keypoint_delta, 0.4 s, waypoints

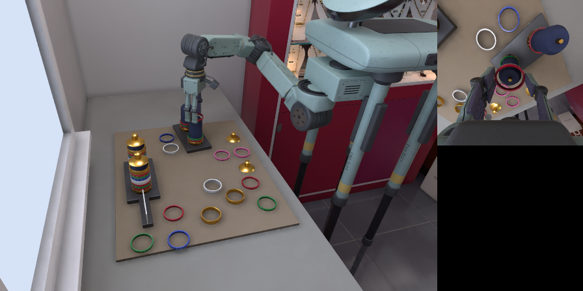R -64 545 998, 0 100 0, 32 0 95, 58. Base. Camera 691, 2 56 83, 100 -4 0

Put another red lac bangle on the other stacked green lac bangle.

R500548500503501508497501491
